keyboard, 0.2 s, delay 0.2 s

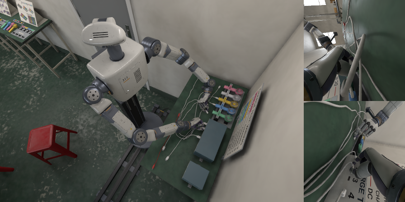R 252 1164 418, 74 58 -36, 45 -2 89, 2, tips 16 35 124, 16 59 125, 6 45 62, -10 43 56, -22 41 51. L 314 1200 581, 33 58 -74, 91 0 41, 0, tips 14 -38 124, 18 -59 126, 6 -44 65, -10 -41 58, -21 -40 53. Base. Camera 1214, -10 86 50, 99 11 0

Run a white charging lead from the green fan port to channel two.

R> x2 L> d4 r22 s3 thumb 0 9 4 index -2 -8 4 middle 0 -1 -1 little 0 -1 -1
